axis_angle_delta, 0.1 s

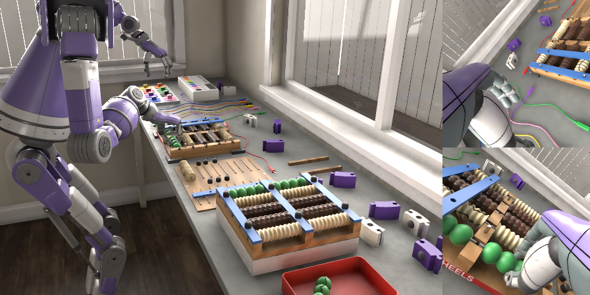R 328 -4 38, 18 0 -98, 98 0 18, 7, tips 15 32 124, 15 63 125, 7 45 63, -10 43 55. L 350 358 196, 0 0 -100, -86 51 0, 61, tips 15 -9 124, 21 -85 125, 4 -85 125, -12 -85 122. Base. Camera 31 -1388 611, 30 87 -39, 95 -33 -1

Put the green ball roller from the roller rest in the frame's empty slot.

right position: 0.0 0.0 0.0; rotation: 0.26 -0.13 -0.96 0.3; gripper: 0.0; thumb: 0.1 1.2 -0.4; index: 0.2 -1.1 -0.3; middle: 0.0 0.0 0.0; ring: 0.0 0.0 0.0
left gripper: 6.1; thumb: 0.0 0.1 0.0; index: 0.0 0.0 0.0; middle: 0.0 -0.1 -0.1; ring: 0.0 0.1 0.1
